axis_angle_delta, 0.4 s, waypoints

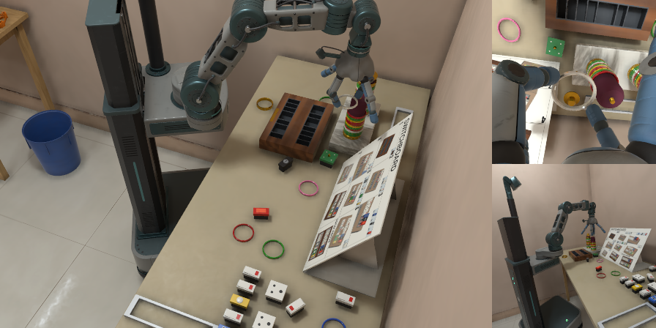R 505 -241 230, -1 0 -100, 92 39 -1, 55, tips 0 -37 157, 117 0 144, 0 37 157, -113 0 146. Base. Camera 82 -1279 1134, 8 67 -74, 99 -12 0

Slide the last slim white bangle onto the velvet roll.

position: 5.3 4.5 -1.2; rotation: -0.02 -0.23 0.97 2.9; gripper: 4.0; thumb: 0.0 0.2 -0.1; index: 0.0 0.0 0.0; middle: 0.0 -0.4 -0.1; ring: -0.1 0.0 0.0
base: 0.0 0.0 0.0
